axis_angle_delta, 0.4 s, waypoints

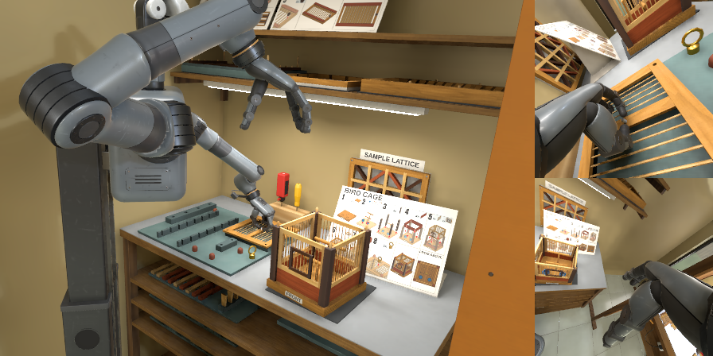R 301 -241 1440, 0 0 -100, 100 0 0, 96, tips 17 -13 122, 29 106 123, 6 107 125, -18 107 121. L 465 516 865, 1 -1 -100, -78 63 -1, 6, tips 17 -30 108, 25 -59 109, 6 -44 66, -13 -41 58. Camera 94 -1092 1588, 22 93 -29, 98 -21 6

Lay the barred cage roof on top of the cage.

right position: 0.0 0.0 0.0; rotation: 0.20 -0.40 0.90 0.1; thumb: 0.0 0.0 0.0; index: 0.0 0.0 0.0; middle: 0.0 0.0 0.0; ring: 0.0 0.0 0.0
left position: -0.1 -0.1 3.0; rotation: -0.35 -0.15 0.92 0.1; gripper: 0.0; thumb: 0.2 -1.3 -0.6; index: -0.1 1.3 -0.7; middle: 0.0 -0.1 -0.2; ring: 0.0 0.0 0.0
